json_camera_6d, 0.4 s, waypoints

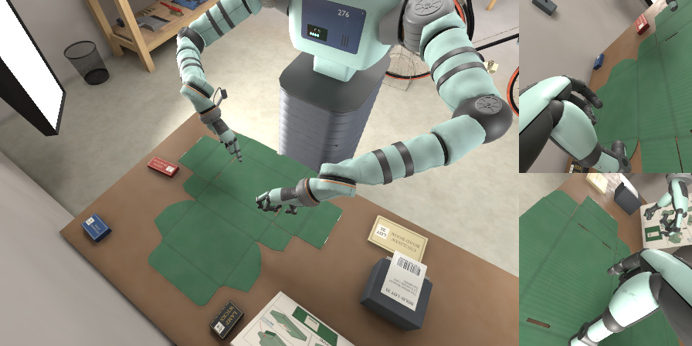R -91 -72 851, 5 56 83, 62 63 -46, 61, tips 13 -11 103, 13 89 104, 5 37 63. L 39 98 699, -16 61 78, 98 16 8, 32, tips 13 -9 92, 13 -70 93, 5 -37 62. Base. Camera 761, -5 -56 -83
{"right": {"position": [-0.091, -0.072, 0.851], "rotation": [0.782, -0.540, 0.312, 0.621, 0.632, -0.463], "gripper": 0.061, "thumb": [0.013, -0.011, 0.103], "index": [0.013, 0.089, 0.104], "middle": [0.005, 0.037, 0.063]}, "left": {"position": [0.039, 0.098, 0.699], "rotation": [0.073, -0.776, 0.627, 0.985, 0.156, 0.079], "gripper": 0.032, "thumb": [0.013, -0.009, 0.092], "index": [0.013, -0.070, 0.093], "middle": [0.005, -0.037, 0.062]}, "base": [0.000, 0.000, 0.000]}

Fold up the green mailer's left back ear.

{"right": {"position": [-0.052, 0.005, 0.867], "rotation": [0.579, -0.691, 0.433, 0.814, 0.455, -0.362], "gripper": 0.061, "thumb": [0.013, -0.010, 0.103], "index": [0.014, 0.089, 0.104], "middle": [0.005, 0.037, 0.063]}, "left": {"position": [0.065, 0.173, 0.750], "rotation": [0.289, -0.721, 0.629, 0.932, 0.362, -0.013], "gripper": 0.032, "thumb": [0.013, -0.009, 0.091], "index": [0.013, -0.070, 0.092], "middle": [0.005, -0.037, 0.063]}, "base": [0.000, 0.000, 0.000]}
